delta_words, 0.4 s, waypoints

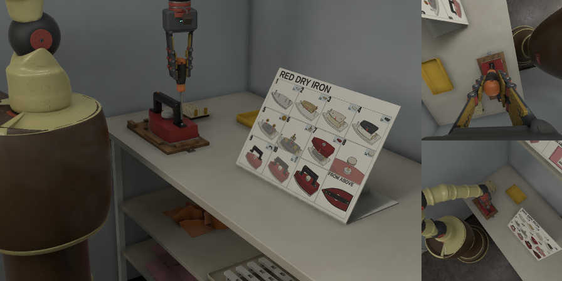R -85 463 1723, 0 100 0, -94 0 -34, 30. Base. Camera 701, 0 37 93, 100 -1 0

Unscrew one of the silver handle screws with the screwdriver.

R left 2 down 2 near 3 ccw 55 close 9 B500500500
